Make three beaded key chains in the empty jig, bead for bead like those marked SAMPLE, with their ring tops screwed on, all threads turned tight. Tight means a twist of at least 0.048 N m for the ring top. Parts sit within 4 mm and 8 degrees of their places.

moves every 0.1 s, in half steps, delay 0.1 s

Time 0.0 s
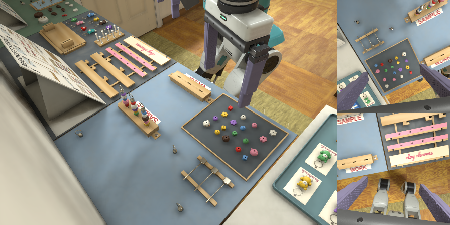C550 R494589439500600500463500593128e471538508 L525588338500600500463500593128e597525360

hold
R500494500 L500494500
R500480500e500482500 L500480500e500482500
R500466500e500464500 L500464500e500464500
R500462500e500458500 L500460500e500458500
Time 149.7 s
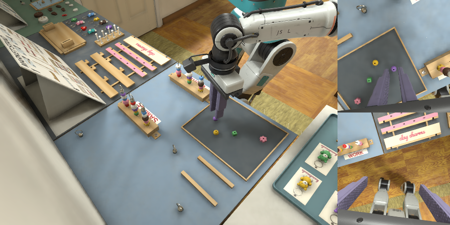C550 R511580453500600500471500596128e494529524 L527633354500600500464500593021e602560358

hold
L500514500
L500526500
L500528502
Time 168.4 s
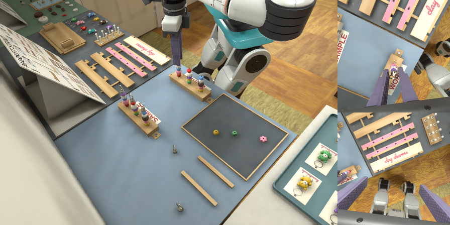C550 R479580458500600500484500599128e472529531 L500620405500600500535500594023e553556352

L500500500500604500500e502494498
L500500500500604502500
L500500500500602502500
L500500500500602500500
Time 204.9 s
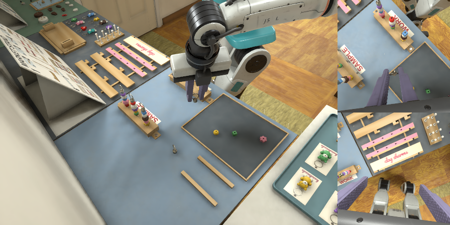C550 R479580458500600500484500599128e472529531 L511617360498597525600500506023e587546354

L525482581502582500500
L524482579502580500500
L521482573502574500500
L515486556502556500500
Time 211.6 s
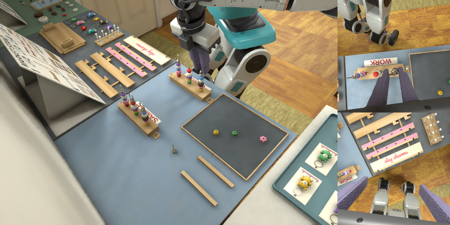C550 R479580458500600500484500599128e472529531 L519615384518596520569502428023e579548352

L500508500
L500506500
hold
hold
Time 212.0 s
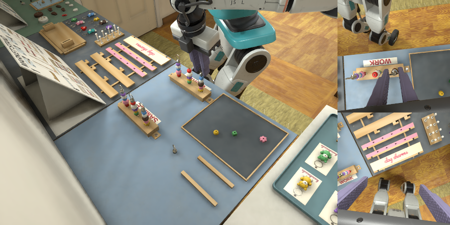C550 R479580458500600500484500599128e472529531 L519616384518596520569502427023e579548352

hold
L500502500
L500504498
hold
L500502500
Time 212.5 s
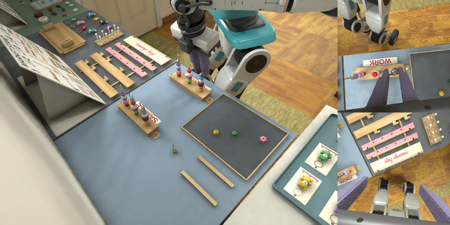C550 R479580458500600500484500599128e472529531 L519617384518596520569502427023e579548352

hold
hold
L500502500500500500511
hold
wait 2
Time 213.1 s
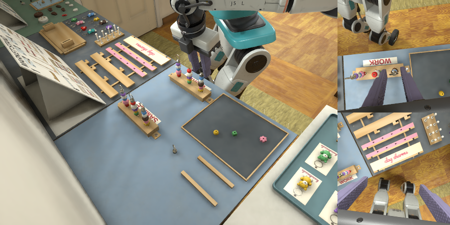C550 R479580458500600500484500599128e472529531 L519617384518596520569502428034e579548352

L500500500498476500500
L498500502496434501500
L498500502495406503500e557488516
L498502500494398501500
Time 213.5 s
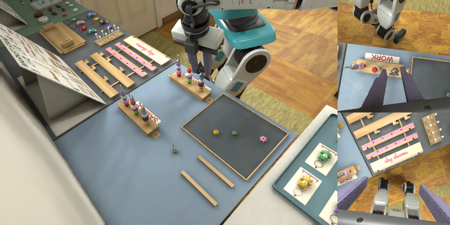C550 R479580458500600500484500599128e472529531 L519617385510597522589501454034e583546353

L496502499494398501500
L498502498494398499500
L498502500493398497500
L498502498495398497500e530492514
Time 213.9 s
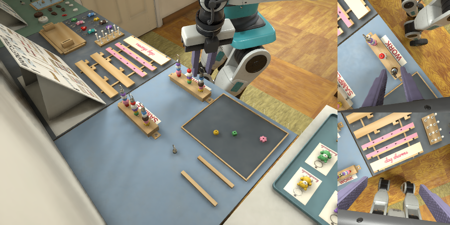C550 R479580458500600500484500599128e472529531 L518618385492598517592501539034e597542358

L498502498497398497500
L498502498497396495500
L500502498497396495500
L500502498499398494500e488504492
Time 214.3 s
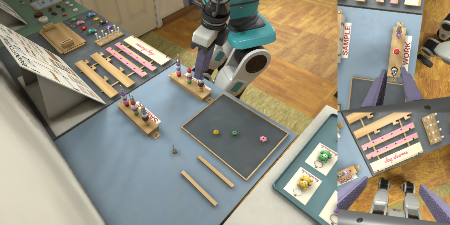C550 R479580458500600500484500599128e472530531 L518618384486599506546501589034e599541359

L500502498501398494500
L500504498501396494500
L502504500503396493500
L502502500503398495500
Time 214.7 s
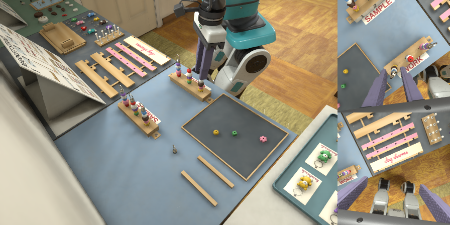C550 R479580458500600500484500599128e472530531 L518619384489599496470501595034e594542357

L502502498503398495500
L502502498505396497500
L502502500505396497500e479518490
L500502502506398499500
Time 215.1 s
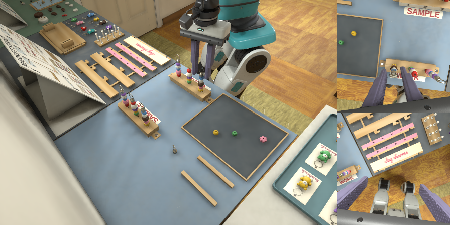C550 R479580458500600500484500599128e472530531 L518619383497600494411500546034e588544355

L498502502504398501500
L502504502506398501500
L500502500506398501500
L500502500505396503500
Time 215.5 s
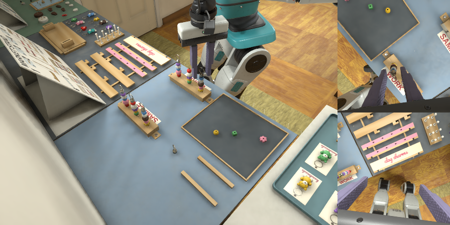C550 R479580458500600500484500599128e472529531 L518620384501600498404500470034e586545354

L500502502503420503475
L500500502502462502500
hold
hold
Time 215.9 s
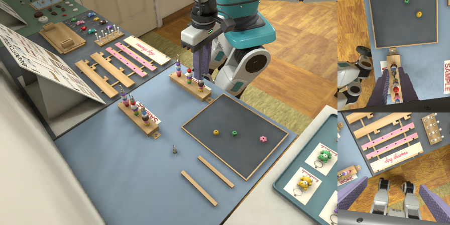C550 R479580458500600500484500599128e472529531 L518620384500600500428500430013e587545354

hold
hold
L500500498500500500495
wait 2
L500500500498502500504
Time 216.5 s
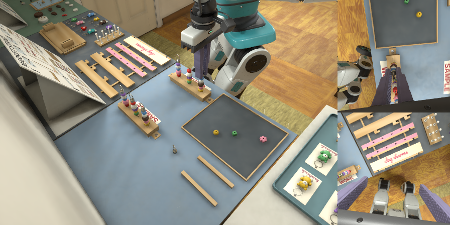C550 R479580458500600500484500599128e472529531 L518620384500600501428500430012e587545354

hold
hold
hold
hold
L500500500500546500500
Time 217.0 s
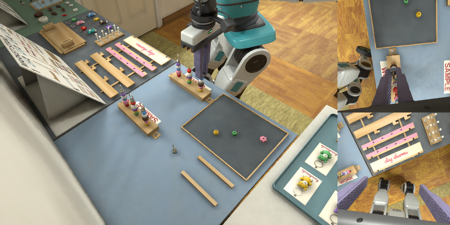C550 R479580458500600500484500599128e472529531 L518620384500600500428500431012e587545354

L500500500500594500500
L500500500500612500500
L500500500500612500500e504506499
L500500500500612500500
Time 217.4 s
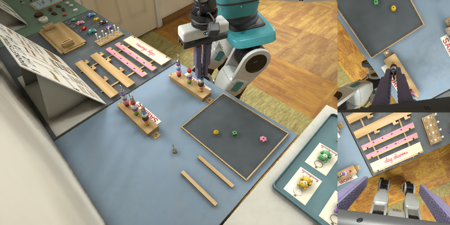C550 R479580458500600500484500599128e472529531 L518620384500600500402500481012e587544354

L500500500500612500500
L498500500502614500500
L498500500502614500500
L500500500500612500500
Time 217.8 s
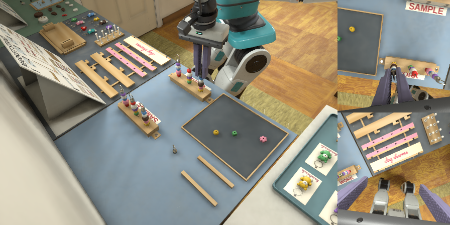C550 R479580458500600500484500599128e472529531 L518620384500600500421500562012e587545354

L500500500500612502500
L500500500500612502500e502502502
L500500500500612500500
L500500500500614500500
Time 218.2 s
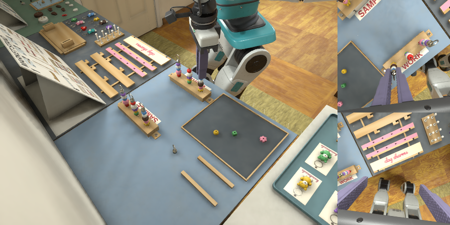C550 R479580458500600500484500599128e472529531 L518620384500600500495500600012e587545354

L500500500500614500500
L500500500500612500500
L500500500500612500500e500508498
L500500500500612500500
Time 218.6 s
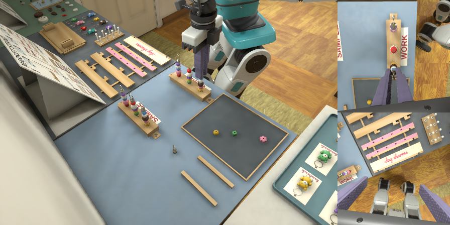C550 R479580458500600500484500599128e472529531 L518620384500600500573500568012e586544354

L500500500500614500500
L500500500500614500500
L500498500500612500500
L500498500500612500500
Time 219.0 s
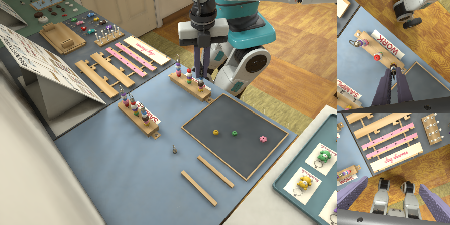C550 R479580458500600500484500599128e472529531 L518620384501600500599499489012e586545354

L500500500500612500500
L500500500500612500500
L500500500502606500522e504506499
L500500500502566500500
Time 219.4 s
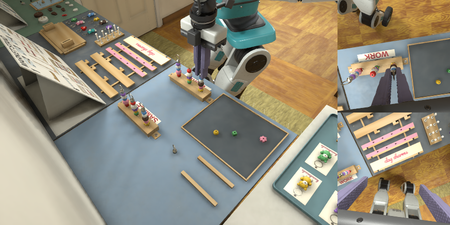C550 R479580458500600500484500599128e472529531 L518620384500600499557499418012e586544354

hold
L500500500500502500500
L500500500500492500500
L500500500500452500500
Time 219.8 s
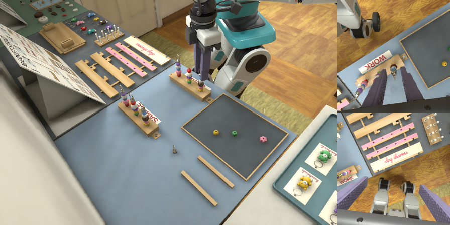C550 R479580458500600500484500599128e471529531 L518620384500600500530500405034e586545354

L500500500500410500500
L500500500500392500500
L500500500498388500500
L500500500498388500500
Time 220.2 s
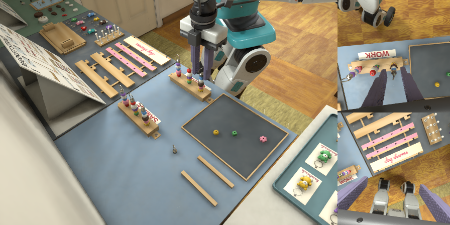C550 R479580458500600500484500599128e471529531 L518620384500600500577500436034e587545354

L500500500500390500500
L500500500500388500500
L500500500500388500500e500506500
L500500500500388500500
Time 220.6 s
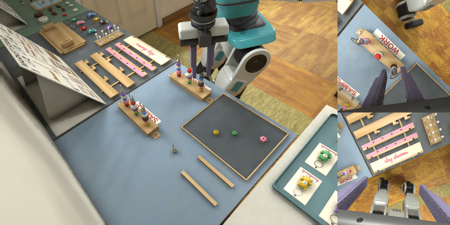C550 R479580458500600500484500599128e471529531 L518620384500600500599500516034e586544354

L500500500500388500500
L500500500500388500500
L500500500500390500500
L502500500500390498500
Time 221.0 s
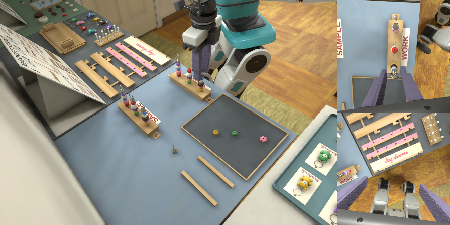C550 R479580458500600500484500599128e472529531 L518620384500600500543500590034e587545354

L500500500500388500500
L500500500500388500500e502506500
L500500500500388500500
L498500500500388500500
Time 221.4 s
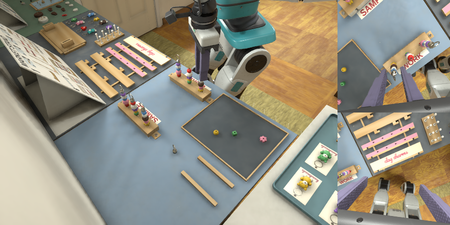C550 R479580458500600500484500599128e472529531 L518620384500600500471500596034e587545354

L500500502500390500500
L500500500500390500500
L500500500500388500500
L500500500500388500500
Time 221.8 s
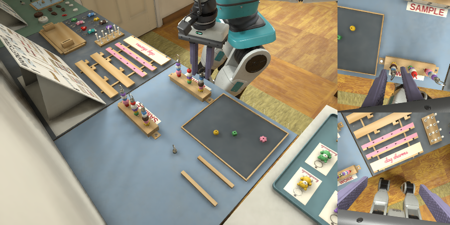C550 R479580458500600500484500599128e472529531 L518620384500600500405500531034e587544354

L500500500500396500483e502506500
L500500500500436500500
L500500500500478500500
hold
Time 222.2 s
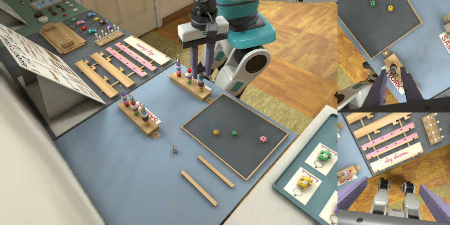C550 R479580458500600500484500599128e472529531 L518620384500600500404500472023e587545354

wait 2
L500500500500500500492
L500500500500508500500
L500500500500548500500
L500500500500590500500
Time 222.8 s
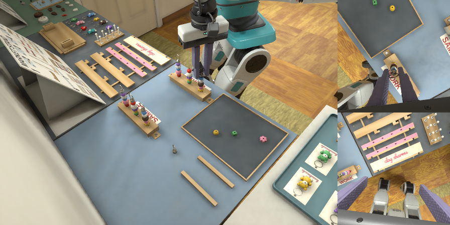C550 R479580458500600500484500599128e472529531 L518620384500600500404500474023e587545354

L500500500500608500500
L500500500500610500500
L500500500500610500500
L500500500502612500500
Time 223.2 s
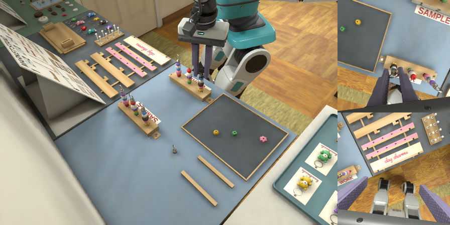C550 R479580458500600500484500599128e472529531 L518620384500600500417500556023e587544354

L500500500502612500500
L500500500500612500500e500508498
L500500500500612500500
L500500500500612500500
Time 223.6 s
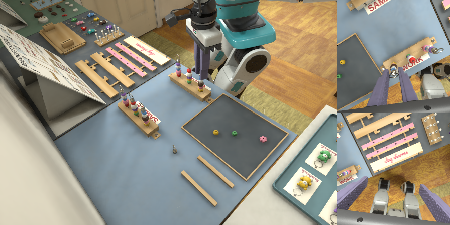C550 R479580458500600500484500599128e472529531 L518620384501600500477500597023e587545354

L500500500500612500500
L500500500500612500500
L500500500500612500500
L500500500500612500500
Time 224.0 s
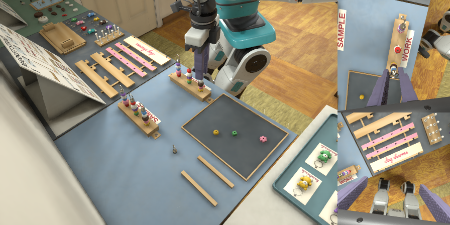C550 R479580458500600500484500599128e472529531 L518620384501600500567500574023e586545354

L500500500500610500500
L500500500500610500500e504508499
L500500500502612500500
L500500500502612500500
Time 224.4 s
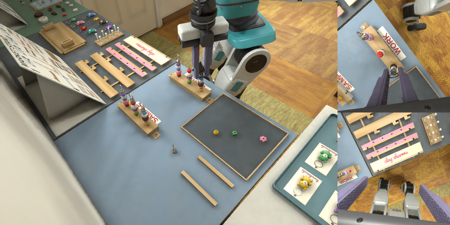C550 R479580458500600500484500599128e472529531 L518620384500600499600500510023e586545354

L500500500500612500500
L500500500500612500500
L500500500500612500500
L500500500502604500511
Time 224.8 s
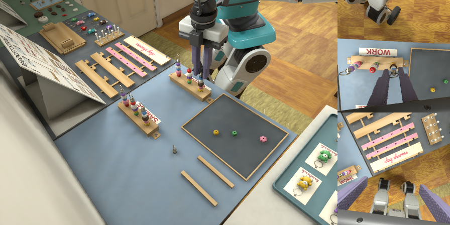C550 R479580458500600500484500599128e472529531 L518620384500600499572499431023e586545354

L500500500500564500500
L500500500500522500500
hold
L500500500500490500500
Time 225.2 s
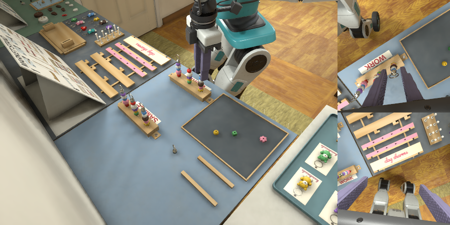C550 R479580458500600500484500599128e472529531 L518620384500600500530500405034e587544354

L500500500500450500500
L500498500500408500500
L500498498500390500500e502506500
L500500500500386500500
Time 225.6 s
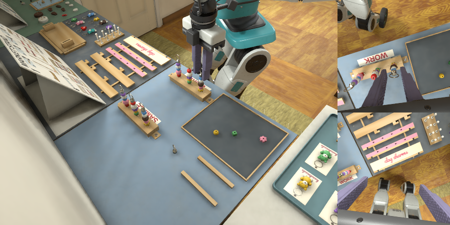C550 R479580458500600500484500599128e472529531 L518620384500600500562500422034e586544354

L500500500500386500500
L500500500500386500500
L500500500498384500500
L500500500500386500500
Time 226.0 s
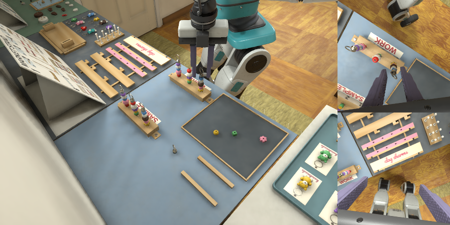C550 R479580458500600500484500599128e472529531 L518620384500600500600500497034e587545354

L500502502500386500500
L500502500500386498500e497508497
L500500500500386500500
L500498500500386500500
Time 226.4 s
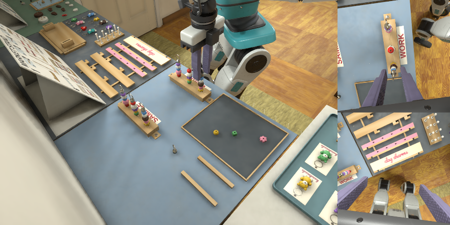C550 R479580458500600500484500599128e472529531 L518620384501600500566500575034e586545354

L502500502500386500500
L500500500500386500500
L500500500500386500500
L500500500500384500500
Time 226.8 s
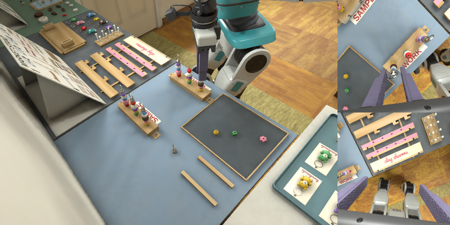C550 R479580458500600500484500599128e472529531 L518620384500600500485500599034e587544354

L500500500500384500500e500506500
L500500500500386500500
L498500500500386500500
L500500500500386500500
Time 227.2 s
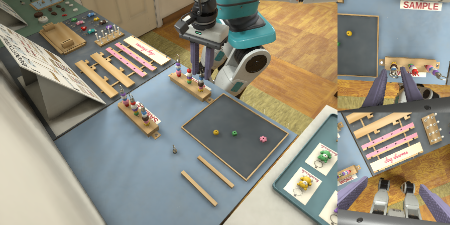C550 R479580458500600500484500599128e472529531 L518620384500600500414500552034e587545354

L500500500500386500500
L500500500500394500475
L500500500500434502500
hold
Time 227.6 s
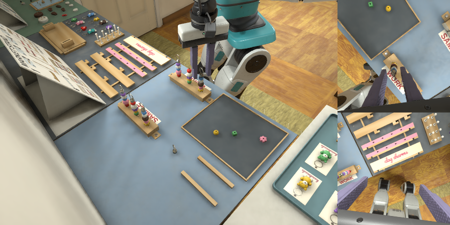C550 R479580458500600500484500599128e472529531 L518620384500600500405500470034e587544354

L500500500500498500500
hold
hold
hold
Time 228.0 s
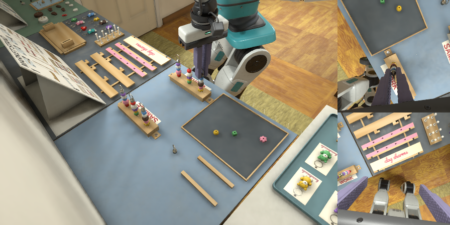C550 R479580458500600500484500599128e472529531 L518620384500600500408500461012e587544354

L500500500500500500495
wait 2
L500500500500548500504
L500500500500596500500e500504500
L500500500500612500500
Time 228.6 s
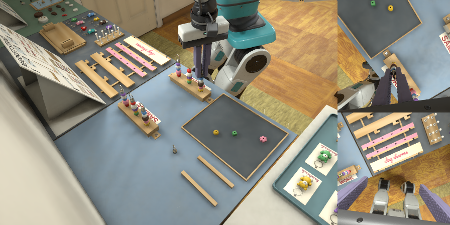C550 R479580458500600500484500599128e472529531 L518620384500600500401500485012e587544354

L500500500500614500500
L500500500500614500500
L500500500500614500500
L500500500500614500500e498508498
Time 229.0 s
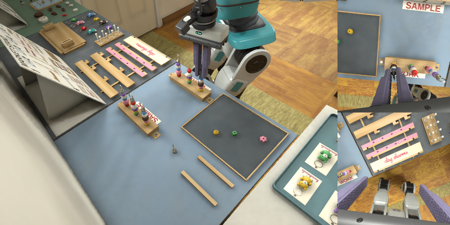C550 R479580458500600500484500599128e472530531 L518620384500600500425500566012e587544354

L500500500500614500500
L500500500500616500500
L500500500500616500500
L500500500500614500500
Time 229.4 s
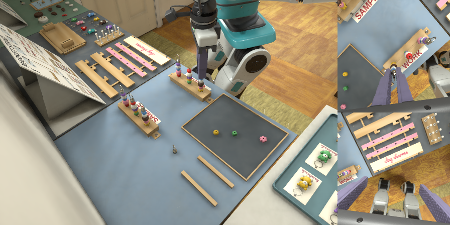C550 R479580458500600500484500599128e472529531 L518620384500600500502500600012e587545354

L500500500500614500500
L500500500500614500500
L500500500500614500500
L500500500500614500500e502504500
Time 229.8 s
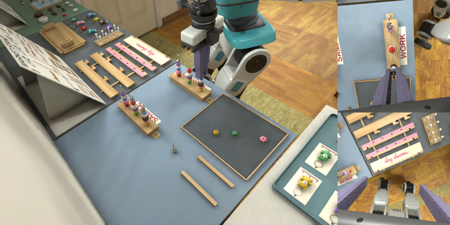C550 R479580458500600500484500599128e472529531 L518620384500600500578500563012e586544354

L500500500500614500500
L500500500500614500500
L500500500500614500500
L500500500500614500500
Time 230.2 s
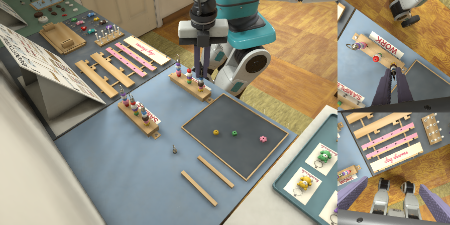C550 R479580458500600500484500599128e472530531 L518620384500600500598500480012e586545354

L500500500500614500500e502504500
L500500500500614500500
L500500500500606500522
L500500500500566500500
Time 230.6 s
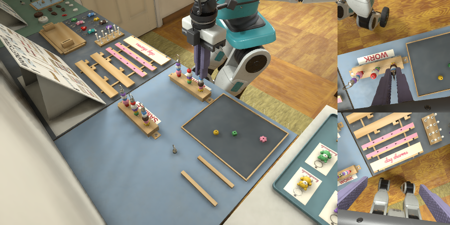C550 R479580458500600500484500599128e472529531 L518620384500600499541499409012e587545354

L500500498500524500500
hold
hold
hold
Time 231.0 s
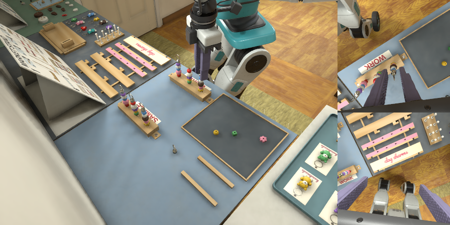C550 R479580458500600500484500599128e472529531 L518620384500600499530499405034e587545354

L500500500500492500500
L500500500500452500500
L500500500500408500500
L500500500500390500500
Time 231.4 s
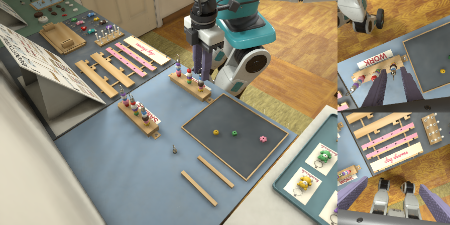C550 R479580458500600500484500599128e472529531 L518620384500600499554499416034e587544354

L500500502500388500500e500508498
L500500502500388500500
L500500500500388500500
L500500500500388500500
